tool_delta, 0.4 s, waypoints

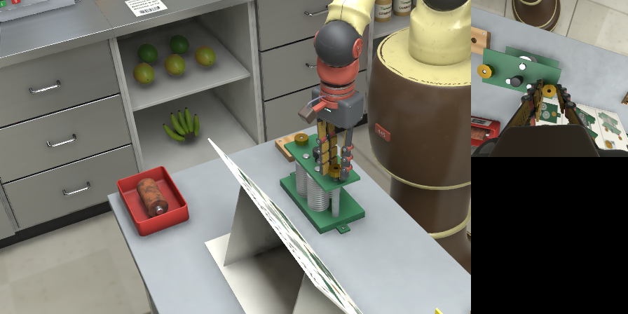R 136 815 1025, 0 100 -1, 67 0 -74, 29. Base. Camera 968, -5 60 80, 100 9 0

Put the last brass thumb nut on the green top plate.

R500499509500500500492 B500500500
